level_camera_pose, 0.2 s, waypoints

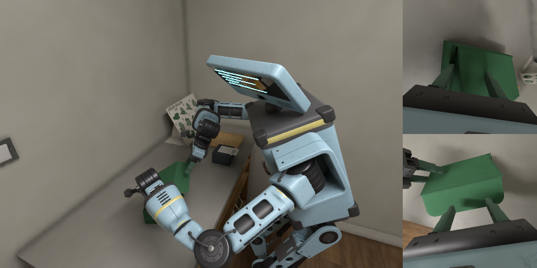R -72 560 812, -46 89 0, 0 0 100, 70. L -208 644 699, -8 86 51, 0 -51 86, 70. Base. Camera 754, -1 44 90, 100 2 0
R482640453454589500500500600070 L448661425492586551500449586070 B500500500

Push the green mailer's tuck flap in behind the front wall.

L448663425492586551499449586070
